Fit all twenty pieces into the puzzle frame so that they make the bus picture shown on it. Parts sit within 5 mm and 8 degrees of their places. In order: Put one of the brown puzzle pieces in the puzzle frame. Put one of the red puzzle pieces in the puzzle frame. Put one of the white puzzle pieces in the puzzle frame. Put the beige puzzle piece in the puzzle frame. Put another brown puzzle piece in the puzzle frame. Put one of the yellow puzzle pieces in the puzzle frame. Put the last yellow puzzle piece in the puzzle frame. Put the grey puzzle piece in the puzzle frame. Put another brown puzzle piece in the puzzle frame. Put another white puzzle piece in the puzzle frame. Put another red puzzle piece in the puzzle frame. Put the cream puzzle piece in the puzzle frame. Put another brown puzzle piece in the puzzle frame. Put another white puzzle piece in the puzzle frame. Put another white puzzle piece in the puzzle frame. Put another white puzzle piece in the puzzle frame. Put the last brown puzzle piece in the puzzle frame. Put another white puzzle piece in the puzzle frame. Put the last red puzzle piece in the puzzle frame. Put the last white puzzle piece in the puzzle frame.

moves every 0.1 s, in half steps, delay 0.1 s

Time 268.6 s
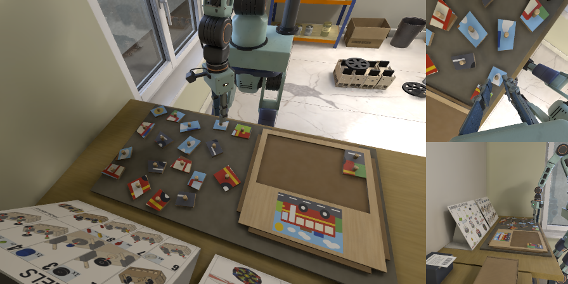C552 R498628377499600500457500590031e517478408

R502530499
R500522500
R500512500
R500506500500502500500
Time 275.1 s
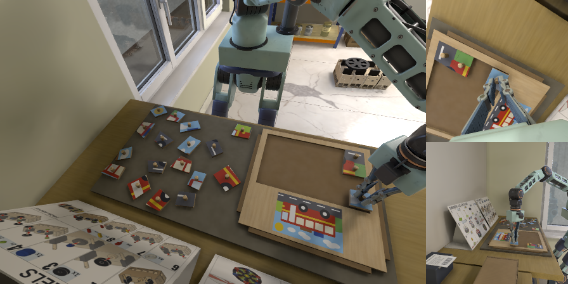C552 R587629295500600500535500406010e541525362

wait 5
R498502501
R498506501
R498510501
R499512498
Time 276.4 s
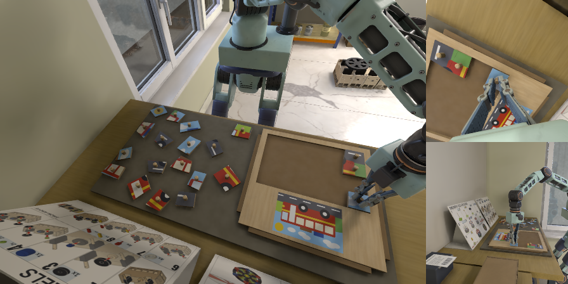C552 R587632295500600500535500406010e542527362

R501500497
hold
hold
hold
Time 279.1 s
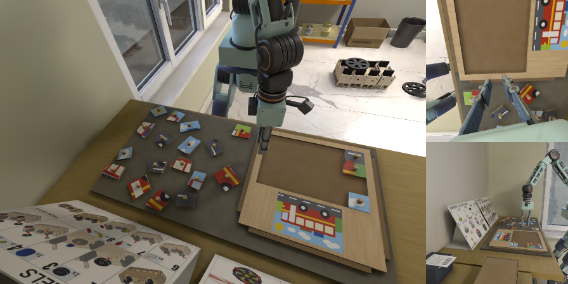C552 R523622341500600499483499401031e508485398

R415500559501518502500
R416500560501518502500
R418500560500518500500
R416500560500518500500
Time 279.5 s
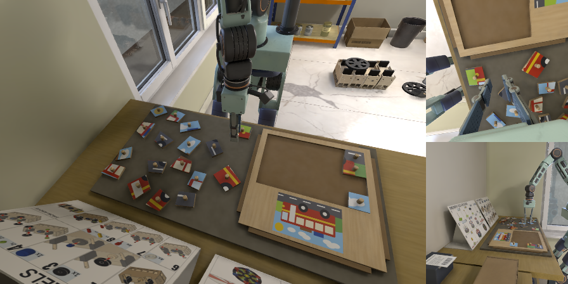C552 R505622354500600499470499405031e503481408

R412500562503518501500
R414498561503518501500
R414500561501518502500
R414500561500518500500
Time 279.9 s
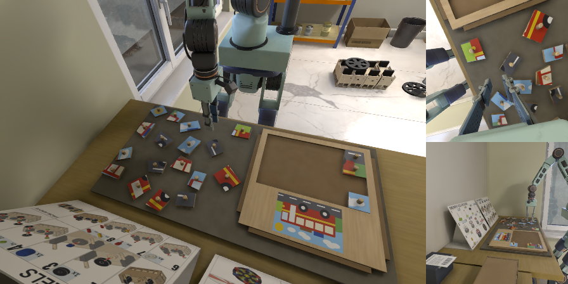C552 R486622368500600500457500410031e498480417

R414500561500520500500
R414500561501520502500
R419498557501518502500
R422500555501518502500
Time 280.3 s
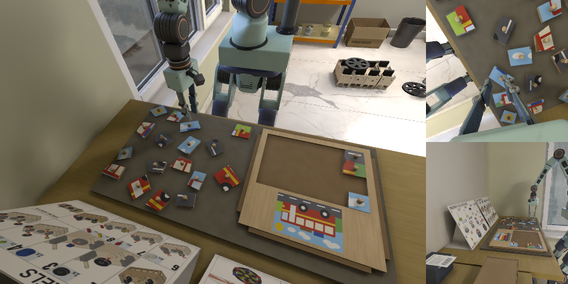C552 R467622382500600499444499417031e492480425

R434506547501518502500
R448510536501518502500
R466512525503514501500
R477512518500508500500
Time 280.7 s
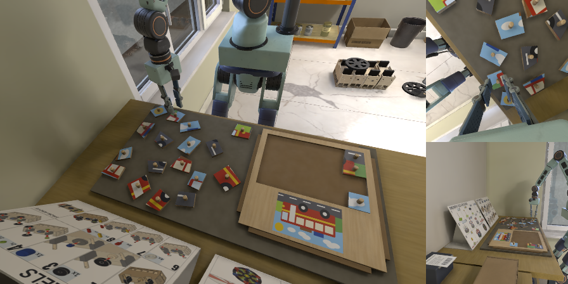C552 R454624391500600499433500426031e487482428

R488510508500504500500
R496506502
hold
hold
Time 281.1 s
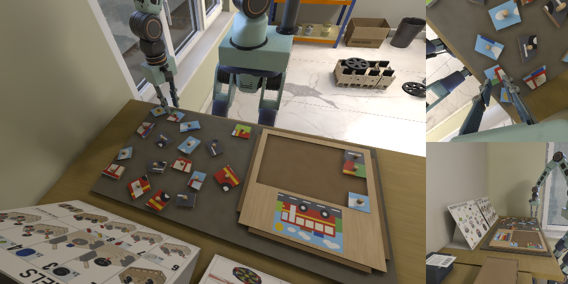C552 R452625393500600500431500427031e485483428

hold
hold
hold
R504512498
R506526499
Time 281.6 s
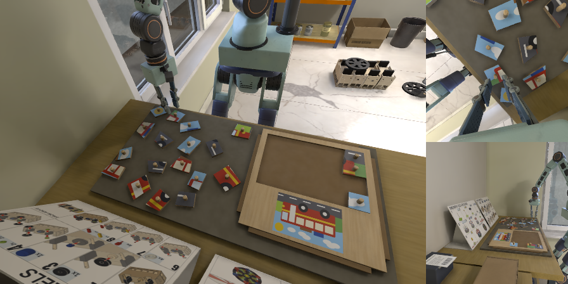C552 R452627392500600500431500427031e485483428

R504534500
R502532499
R499522498
R500512500
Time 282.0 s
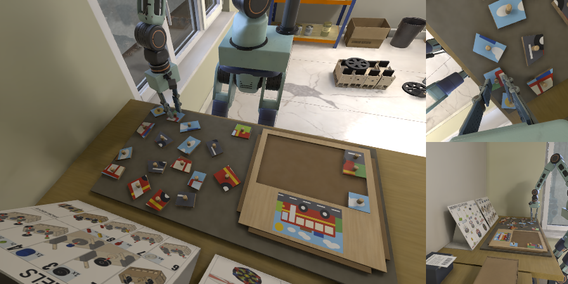C552 R453633392500600500431500427031e481486425

hold
R500502500
hold
R500500500500500500469
hold
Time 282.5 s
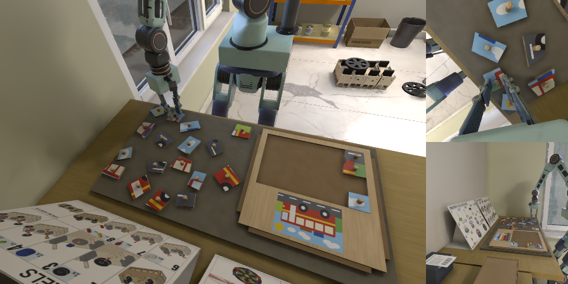C552 R453633392500600500431500427030e481487424

hold
hold
hold
hold
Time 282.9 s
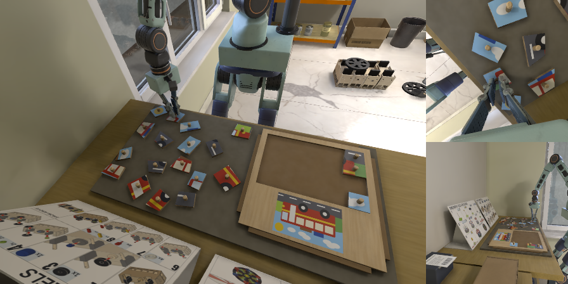C552 R453633392500600500431500427010e481487424

hold
hold
R500488500
R502474499
R509464496500504500500
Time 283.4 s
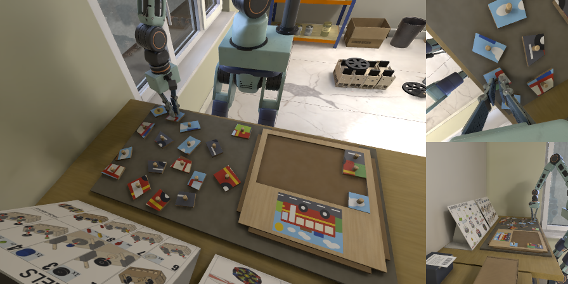C552 R453631392500600500431500427010e483485425

R519462489500508500500
R533466480500514500500
R547472473500520500500
R561480462500522500500
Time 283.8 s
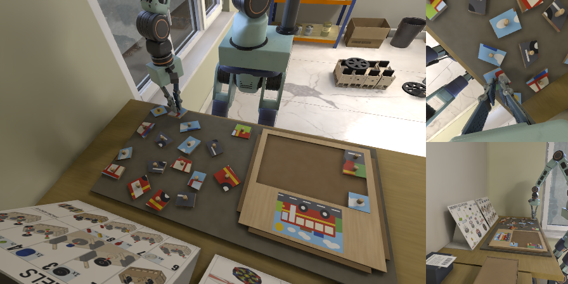C552 R461623387499600500423499437010e491480426

R574488456501522497500
R582494449499522498500
R586498448499522498500
R588500449499522498500
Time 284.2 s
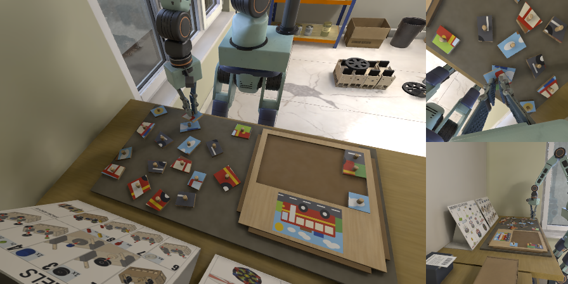C552 R480621376499600500413500451010e501478419

R586500448499522498500
R586500448499522498500
R588502447499522498500e528504471
R588502447500522500500e527506469
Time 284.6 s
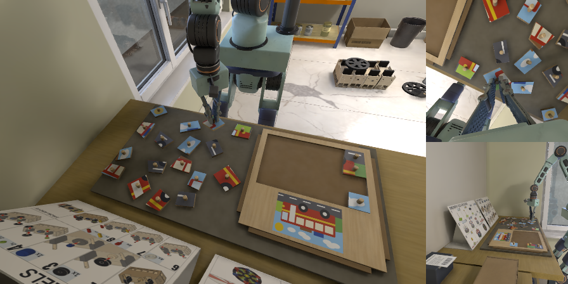C552 R499622364499600500406499466010e508478412

R588500447499522498500e533506467
R588500449499522498500e535508466
R587500449499522498500
R588500447499522498500
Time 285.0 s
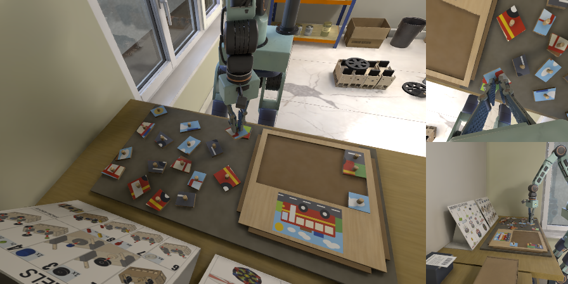C552 R516622354499600500402499480010e516480405

R588500447499522498500
R588500449500522500500
R586500448500522500500
R586500448499522498500
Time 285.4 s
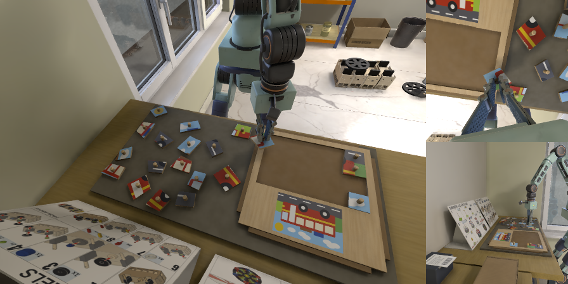C552 R537621341499600501400499499010e526483396

R586500448499522498500
R586500448497522499500
R588500449497520499500
R588500449499520498500
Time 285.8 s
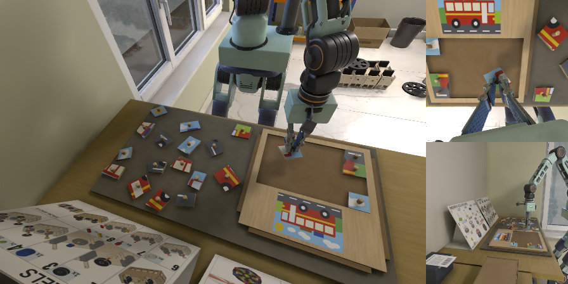C552 R554622331499600500401499513010e536489389

R588500447499522498500
R588502447500522500500
R586502448498522501500
R580504450497522499500
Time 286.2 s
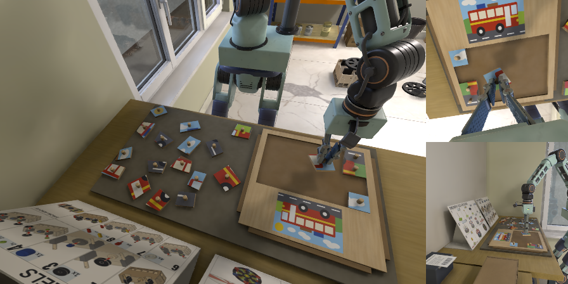C552 R576622318499600500405499532010e547497382

R578508454499522498500
R566516462499522498500
R553522468497520499500
R536524478497516499500
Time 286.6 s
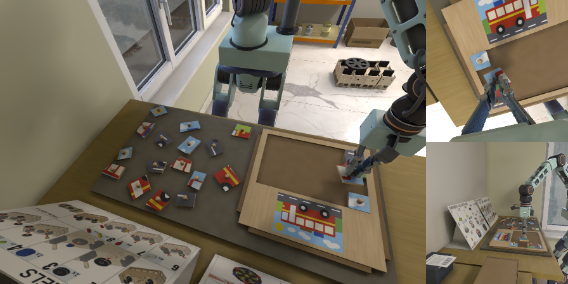C552 R589626310500600500412500547010e556507376

R524522486499510498500
R510518493499506498500
R503512496
R500506500
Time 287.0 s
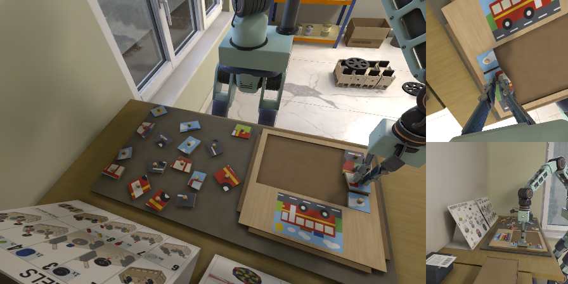C552 R591629308500600500414500550010e559511374

hold
hold
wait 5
R497502499
R497506499500498500500
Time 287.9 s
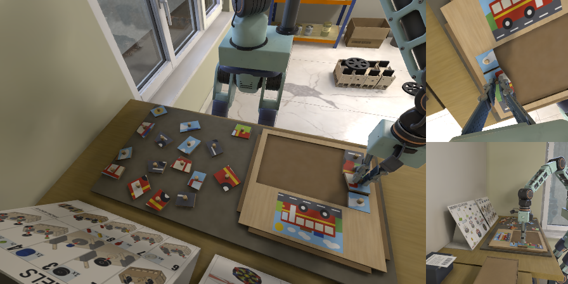C552 R591629308500600500413500550010e559511374

R497510499
R500510500
R502510499
R504508498
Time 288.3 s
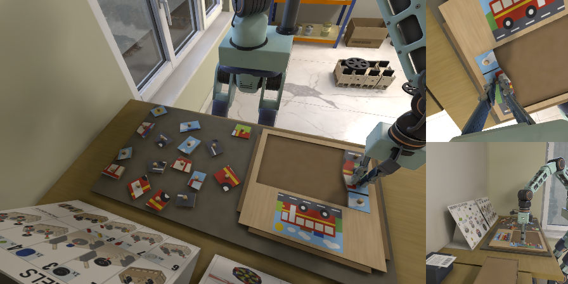C552 R591631308500600500413500549010e559513374

hold
R502500499500500500520
hold
hold
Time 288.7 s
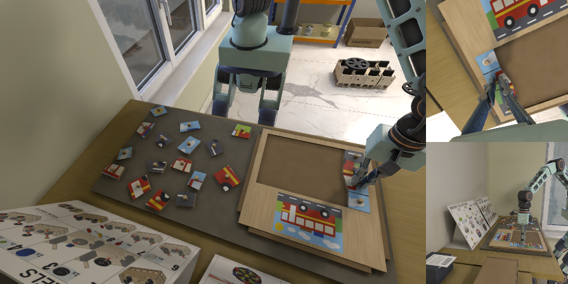C552 R591632308500600500413500549018e559513373

hold
hold
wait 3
R500490500
R498480501
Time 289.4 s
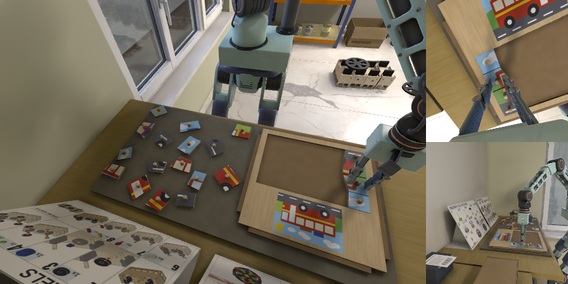C552 R591632308500600500413500549030e559513373

R489472501
R478470500
R460472499501498502500
R444476498
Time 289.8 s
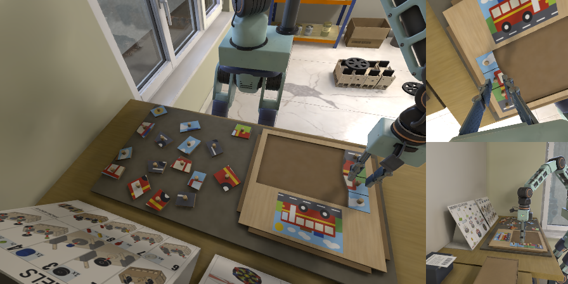C552 R587625308500600500413500549030e556508375

R423484497500498500500
R410490497
R398494496500498500500
R394498496
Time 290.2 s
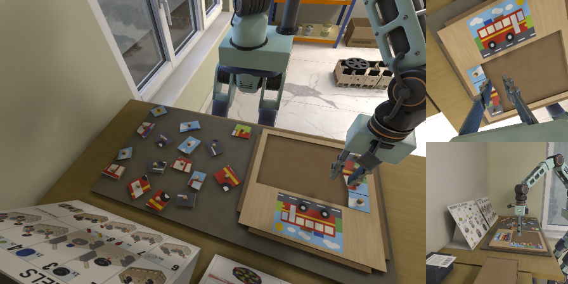C552 R570622307500600500412500548030e546503377

R394500496500496500500
R394500496
R392498497501498502500
R393500498501498502500
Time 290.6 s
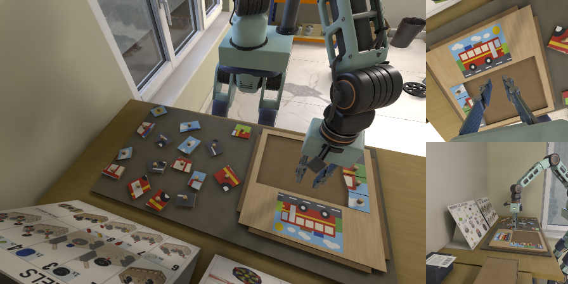C552 R544622306500600500411500546030e534500377

R393500498
R392500497500498500500
R394500496
R392500497501498502500
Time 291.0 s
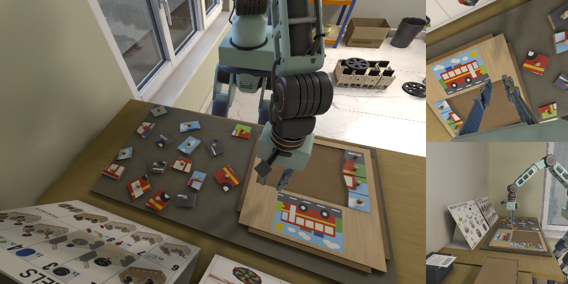C552 R520622306500600500410500544030e522501377

R394500496501496502500
R394500497
R392500497498498501500
R394500496
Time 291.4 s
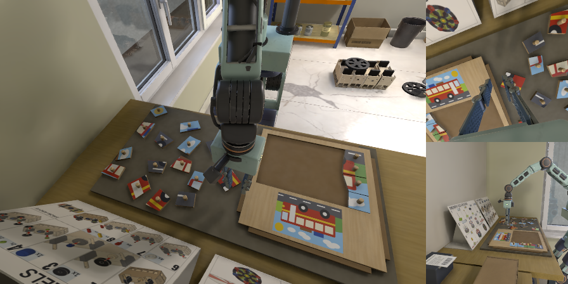C552 R499622305500600500410500543030e510504377

R398500496500498500500
R403500498
R420506499499498503500
R437510497499496503500
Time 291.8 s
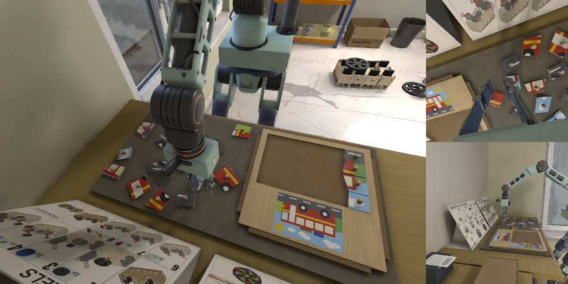C552 R477622305500600500409500541030e500509377

R454512498
R471512499
R487508500
R496506500
